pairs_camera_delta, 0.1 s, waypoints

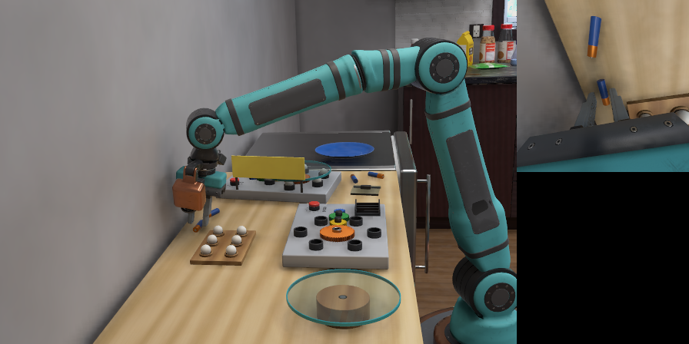R -144 113 1460, -10 95 31, 97 16 -18, 25. Camera 1392, -6 -96 -28

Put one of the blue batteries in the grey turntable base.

position x=+1 y=+8 z=+3 rotation rx=+0.3 ry=+0.1 rz=-0.5 grip=-25
